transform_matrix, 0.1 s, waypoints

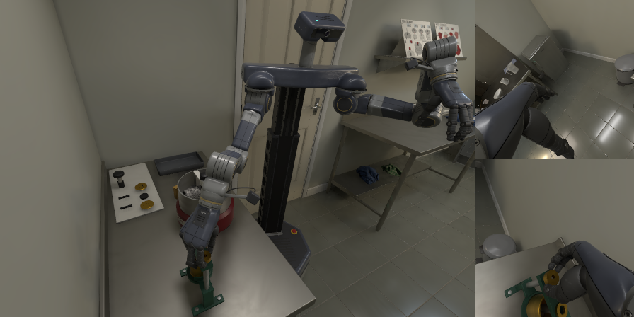R 664 -446 225, -1 0 -100, 84 -55 -1, 26, tips 15 22 125, 24 62 124, 6 65 124, -10 43 56, -22 42 51. L 486 254 499, 0 0 -100, -100 0 0, 96, tips 15 12 123, 21 -106 124, 4 -106 125, -13 -107 122, -28 -104 102. Base. Camera 1047 -428 734, -86 12 -49, 12 99 4
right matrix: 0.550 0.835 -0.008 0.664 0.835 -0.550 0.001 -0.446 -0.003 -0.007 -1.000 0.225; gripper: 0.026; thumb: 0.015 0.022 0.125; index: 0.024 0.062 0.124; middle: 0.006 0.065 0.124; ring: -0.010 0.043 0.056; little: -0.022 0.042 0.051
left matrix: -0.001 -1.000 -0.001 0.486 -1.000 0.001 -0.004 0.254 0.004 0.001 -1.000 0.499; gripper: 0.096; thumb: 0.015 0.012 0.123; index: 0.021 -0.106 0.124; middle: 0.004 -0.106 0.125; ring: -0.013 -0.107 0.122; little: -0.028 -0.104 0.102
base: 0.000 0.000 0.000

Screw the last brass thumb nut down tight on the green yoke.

right matrix: 0.549 0.836 -0.003 0.681 0.836 -0.549 -0.001 -0.440 -0.002 -0.002 -1.000 0.226; gripper: 0.028; thumb: 0.014 0.024 0.124; index: 0.024 0.067 0.125; middle: 0.007 0.069 0.125; little: -0.021 0.041 0.052
left matrix: -0.001 -1.000 -0.001 0.487 -1.000 0.001 -0.003 0.253 0.003 0.001 -1.000 0.499
base: 0.000 0.001 0.000
